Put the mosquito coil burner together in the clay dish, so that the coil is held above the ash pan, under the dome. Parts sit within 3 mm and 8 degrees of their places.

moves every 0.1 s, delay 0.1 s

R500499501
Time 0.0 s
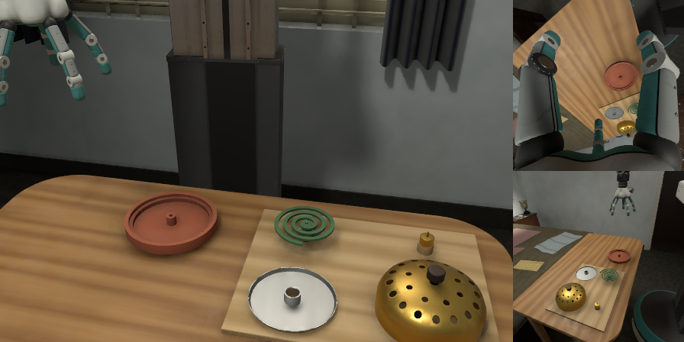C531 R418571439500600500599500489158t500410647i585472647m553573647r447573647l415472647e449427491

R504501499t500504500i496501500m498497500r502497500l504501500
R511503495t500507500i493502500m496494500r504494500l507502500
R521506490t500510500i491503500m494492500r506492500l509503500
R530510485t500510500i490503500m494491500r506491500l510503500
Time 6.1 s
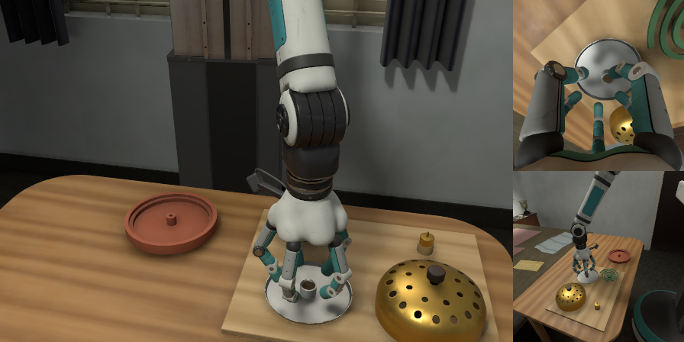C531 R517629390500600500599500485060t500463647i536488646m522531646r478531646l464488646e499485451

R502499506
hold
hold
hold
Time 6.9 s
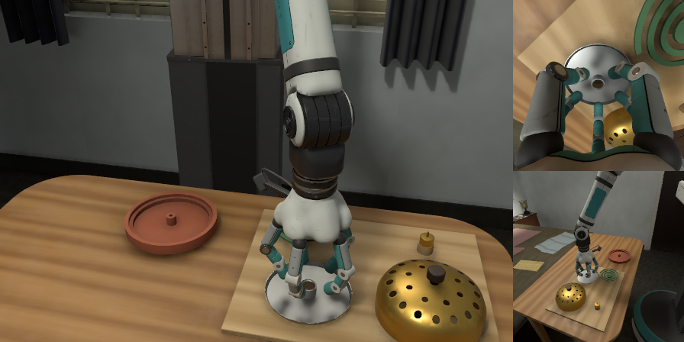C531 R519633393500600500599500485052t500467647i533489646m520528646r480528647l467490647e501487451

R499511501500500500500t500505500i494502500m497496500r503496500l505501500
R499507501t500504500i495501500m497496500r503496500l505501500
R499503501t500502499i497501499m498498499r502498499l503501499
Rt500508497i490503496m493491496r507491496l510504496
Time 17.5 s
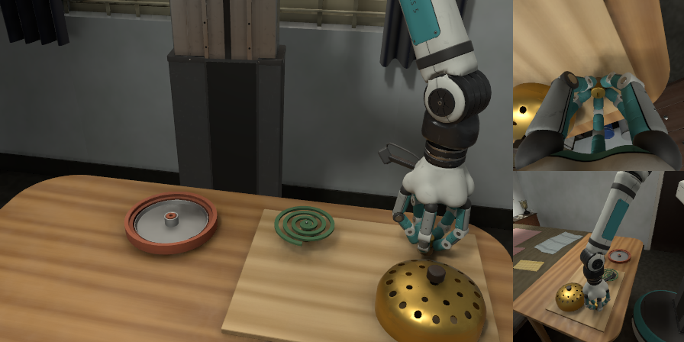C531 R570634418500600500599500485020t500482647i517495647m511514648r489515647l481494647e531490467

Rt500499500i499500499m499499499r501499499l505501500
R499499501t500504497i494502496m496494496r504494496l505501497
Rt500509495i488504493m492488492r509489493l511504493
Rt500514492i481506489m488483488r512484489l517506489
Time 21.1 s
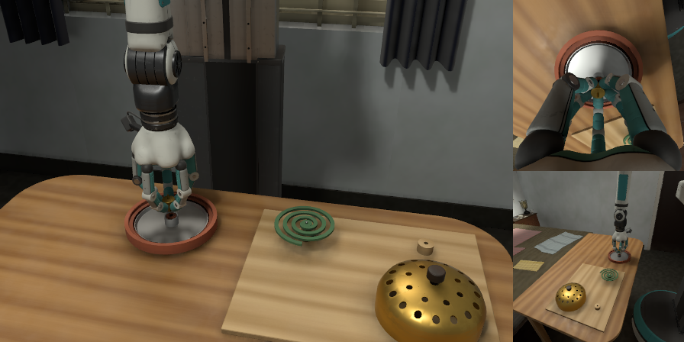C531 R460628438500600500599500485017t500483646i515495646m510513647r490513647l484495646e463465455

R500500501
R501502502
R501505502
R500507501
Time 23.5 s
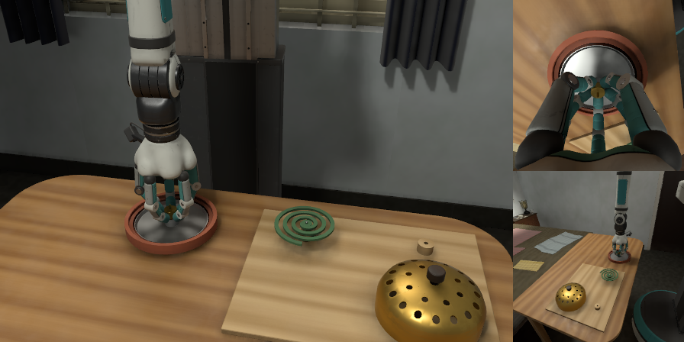C531 R460634438500600500599500485021t500481647i517495647m511514647r489515647l482494647e463470453

R500492501t500497499i503499499m502502499r498502499l498499499
R500485501t500493499i507497499m505507499r495506499l493497499
R503476501t500490500i510496500m506509499r494508500l491497500
R508469499t500489501i511496501m507510500r493510501l488496501
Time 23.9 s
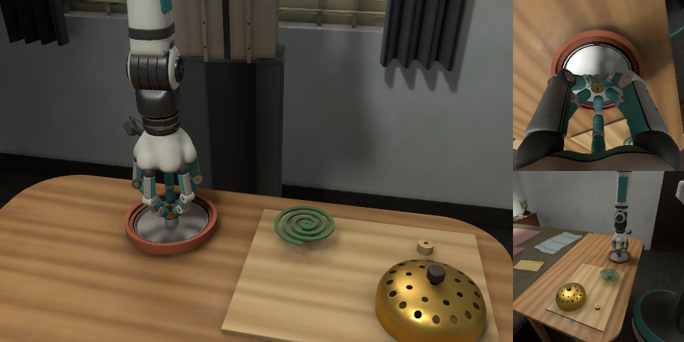C531 R461628438500600500599500485033t500475646i522492646m514519646r486519646l477492645e463464455

R522470496t500489501i511496501m507510500r493510500l488496501
R535476493t500489500i511497500m507510500r493510500l488496500
R544485492t500489500i512497500m507510500r493510500l488496500
R547491491t500489500i512496500m507510500r493510500l488496500
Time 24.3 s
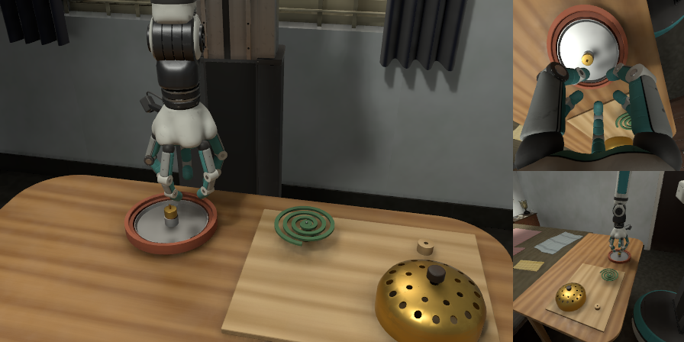C531 R475617435500600500599500485060t500461647i535489646m522530646r478530646l463488646e475455458

R548495491t500489500i512496500m507510500r493510500l488496500
R548497491t500488500i512496500m507510500r493510500l488496500
R547499491t500488500i512496500m507510500r493510500l488496500
R547500490t500488500i512496500m507510500r493510500l489496500
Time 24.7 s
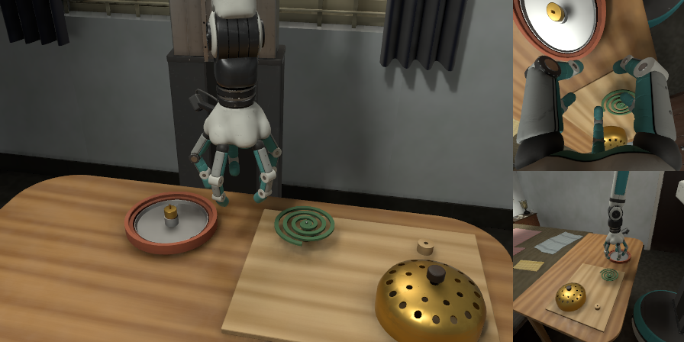C531 R497616431499600500599501485088t500447647i549484647m530541646r470542647l449483646e491456460

R547503491t500489500i512496500m507510500r493510500l489496500
R544506493t500489500i511496500m507510500r493510500l489497500
R535510494i508497500
R524513496l496499500
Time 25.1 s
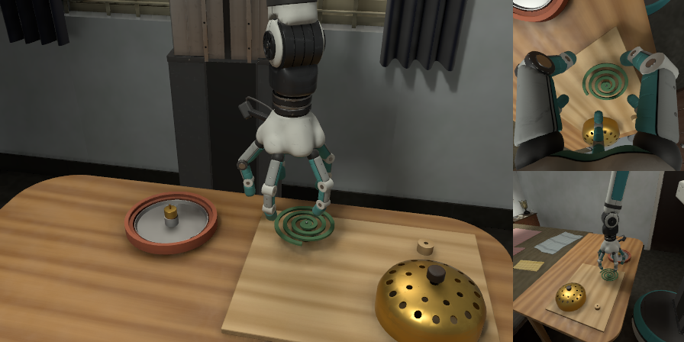C531 R514618427499600500599501485112t500435647i561480647m537551647r463552647l438480647e501459461

R512512498m502502500
R503510500m501501500r499501500
R500505501i501500500
hold
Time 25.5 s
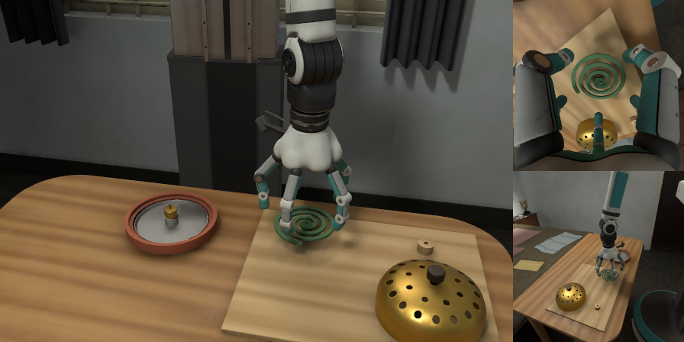C531 R519624426500600500599500485118t500433647i564479647m539554647r461554647l436479647e506466459

hold
R499499501
R499500501
R499505500
R499509500
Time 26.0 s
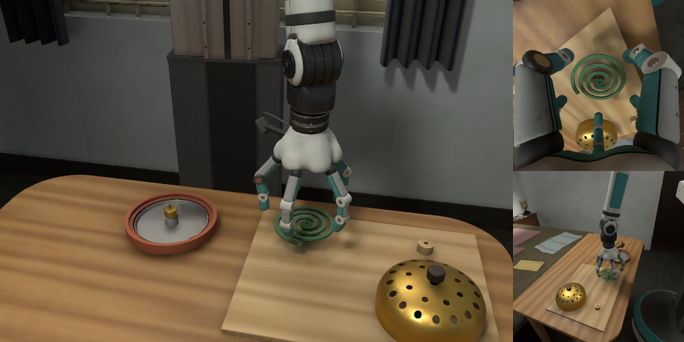C531 R519624426500600500599500485119t500433647i564479647m539554647r460554647l436479647e506466459

R499513501499500499500
R499514501
R499511501
R499507501
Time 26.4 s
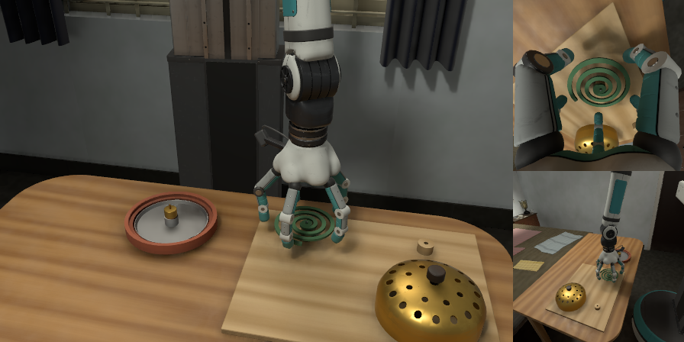C531 R519630426501600500599499485119t500433647i564479647m539554647r460554647l436479647e506470458

R499503501
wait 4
Rt500504500i497501500m498497500r502497500l503501500
Rt500505500i496502500m497496500r503496500l505502500
Rt500505500i496502500
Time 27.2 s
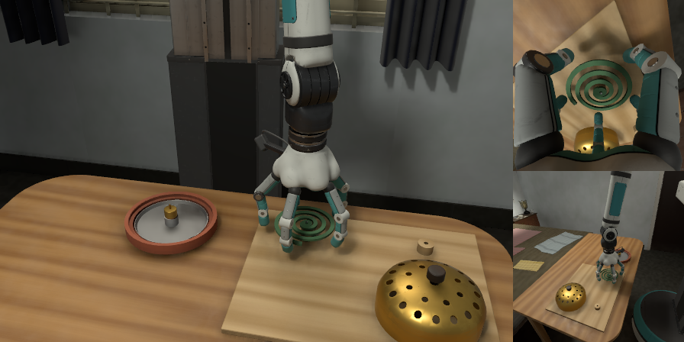C531 R519632426501600499599499485116t500434647i563479647m539553647r461554647l437480647e506472457

Ri495502500m497496500r503496500l505502500
Ri495501500m497496500r503496500l505501500
Rt500501500i495501500m497496500r503496500l505501500
Rt500502500i495501500m499500500r503496500l501500500
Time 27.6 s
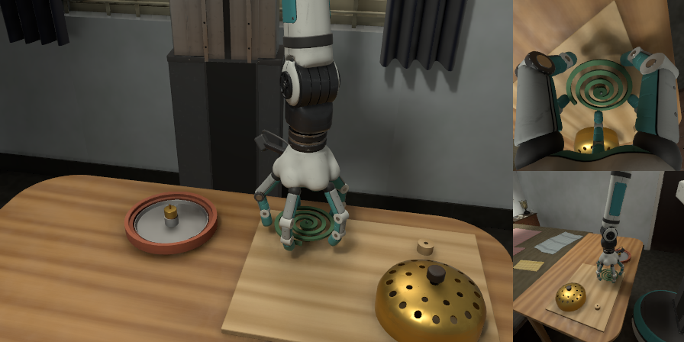C531 R519632426501600499599499485107t500438647i558481647m536549647r464549647l442481647e506472457

Rt500503500i495502500m500501500r503496500
Rt500504500i501500500r503496500
Rt500505500i501500500r503496500l501500500
Rt500505500m500499500r503496500l501500500
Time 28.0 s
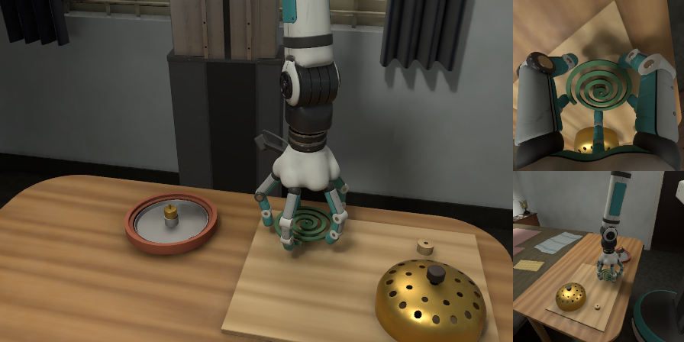C531 R519632426501600499599499485101t500441647i556482647m536550647r467545647l442481647e506472457

Rt500505500r499500500
Rt500502500i495502500m497496500r503496500l505502500
Rt500506499i489503499m494491499r506492498l510504499
Rt500509499i486504499m491487499r510487498l514505499
Rm491488499
R499496501m491489499r508489498
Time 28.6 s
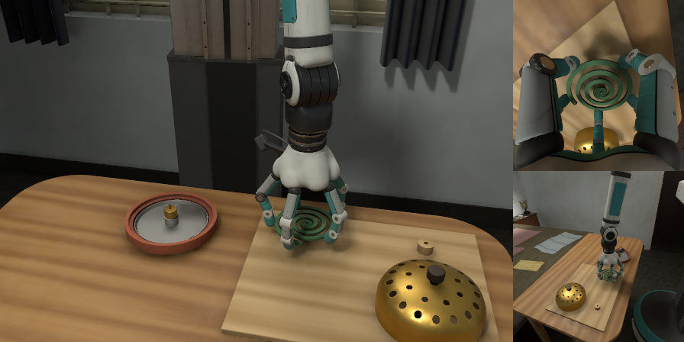C531 R519632426501600499599499485097t500444647i555482647m535548646r469543647l443481646e506472457

R499490501i488505499m491490499
R495482502
R489476503
R477476505
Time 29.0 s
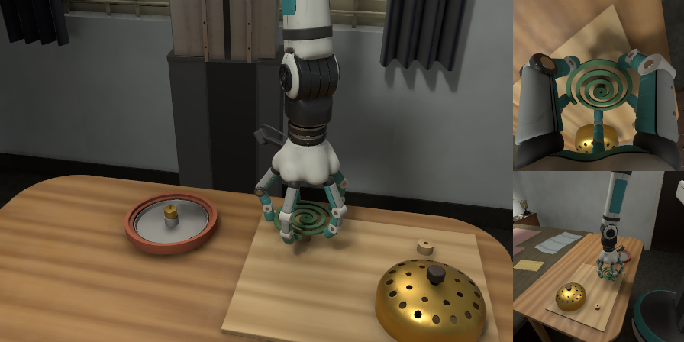C531 R518628426501600499599499485097t500444647i555482647m535548646r469543647l444481646e506469458

R464481507
R455487509
R451492511
R450496511
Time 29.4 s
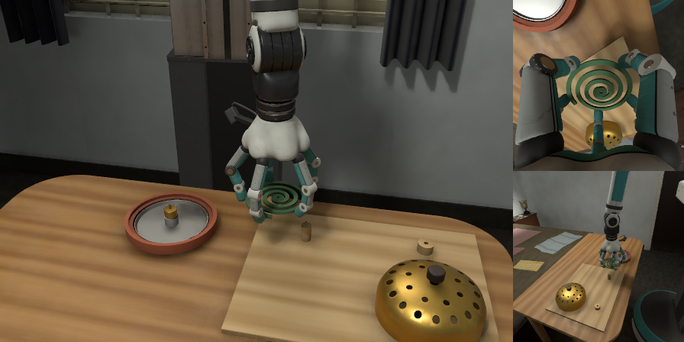C531 R504620429501600499599499485097t500444647i555482647m535548646r469543647l444481646e496460459

R451498511
R451499510
R451500510
R452503510
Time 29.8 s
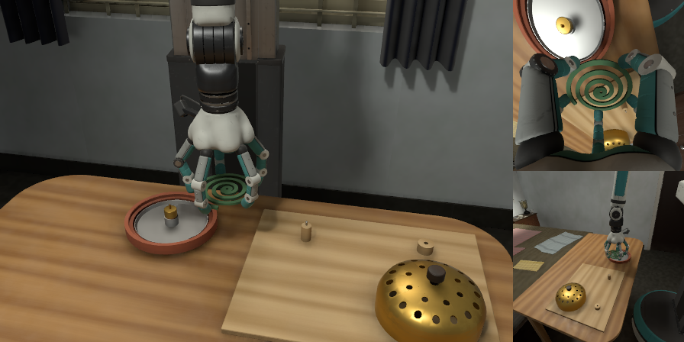C531 R483619433501600499599499485097t500444647i555482647m535548646r469543647l444481646e480457458

R453506511
R461509509
R473511506
R485512504
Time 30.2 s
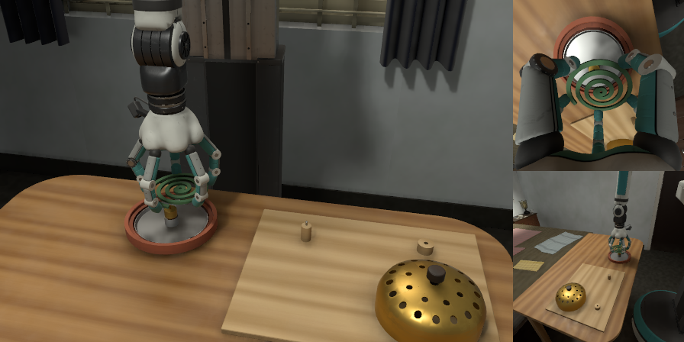C531 R462622437501600499599499485097t500444647i555482647m535548646r469543647l444481646e463460457

R494511503
R498507501
hold
hold
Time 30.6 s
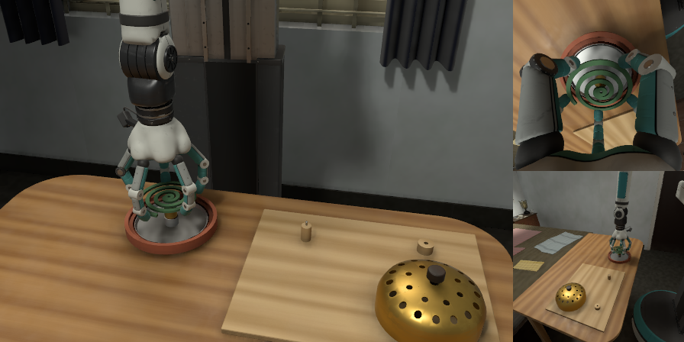C531 R459626438501600500599499485097t500444647i555482647m535548646r469543647l444481646e461463456

hold
R500501501
R500502501
R500504501
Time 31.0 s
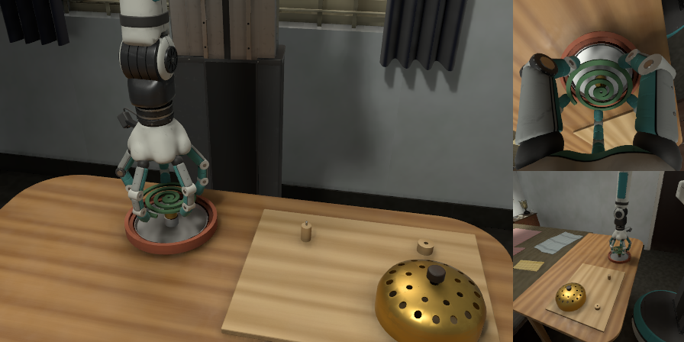C531 R459627438501600499599499485097t500444647i555482647m535548646r469543647l444481646e461464455

R500506501
R500507501
R500507501
R500506501
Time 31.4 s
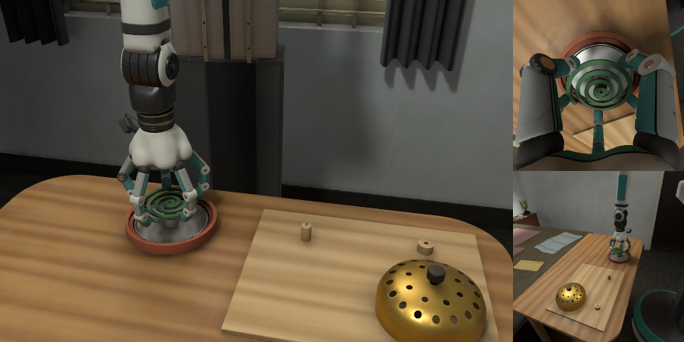C531 R459629438501600500599499485097t500444647i555482647m535548646r469543647l444481646e461466454

R499504501
R499502501i488505499m490490499r509490498l512505499
hold
hold
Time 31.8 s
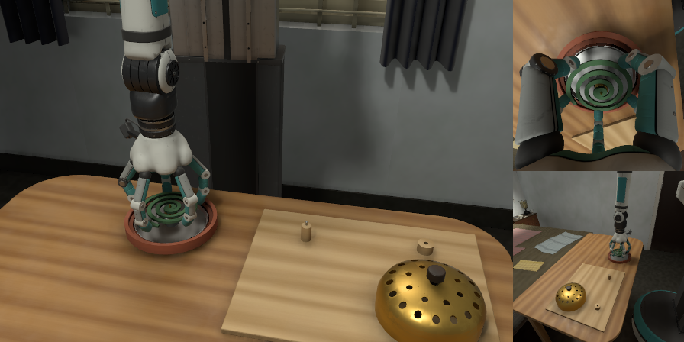C531 R459631438501600499599499485099t500443647i556482647m535549646r468544647l443481646e461468454

Rt500504500i494503500m495495500r504495499l506503500
Rt500499500i500499500m500499500r500499500l501500500
Ri501500500m501500500r499500500l499500500
Rt500499500m501500500r500501500
Rt500499500i501500500m500501500r500501500l499500500
Rt500499500m500501500r500501500l499500500
Rt500495500i505498500m503504500r497504500l495498500
Rt500491500i508497500m505507500r493509500l492498500
Rt500491500r493509500
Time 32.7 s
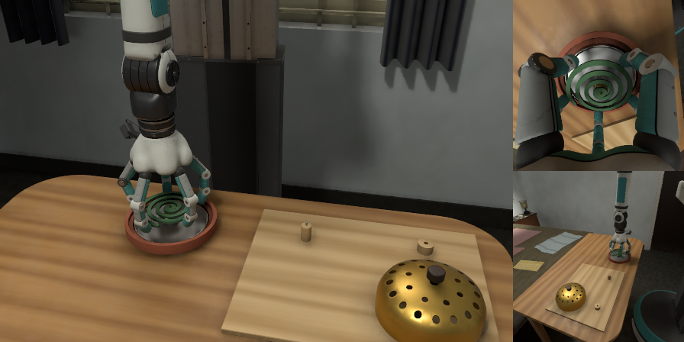C531 R459632438501600499599499485102t500441647i558481647m536551646r467545647l441480646e461468454

Ri504499500m503503500l496499500
Rm501500500l499500500
Rm499499500l501500500
Rm499499500
hold
